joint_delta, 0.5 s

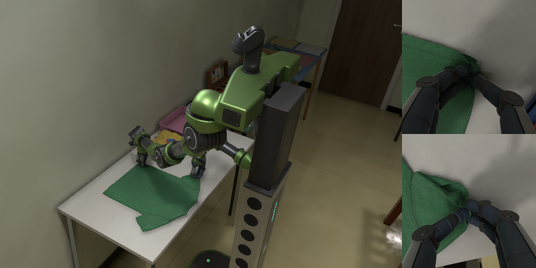R joints 12 -25 119 40 -92 93, 309 -198 18, 0 0 -100, -22 -98 0, 0, tips 0 -9 145, 12 4 147, -12 3 147. L joints -28 38 43 32 -61 117, 613 -113 19, -1 7 -100, 17 -98 -8, 0, tips 0 8 146, 12 -7 148, -12 -8 147. Torso joints 649. Base. Camera -401 1190 1328, 38 -74 -55, -86 -50 8

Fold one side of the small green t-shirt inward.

R499500496498502499500t500525486i500481489m500481489 L501499496500503497500t500475485i500520490m500521489 B500500500
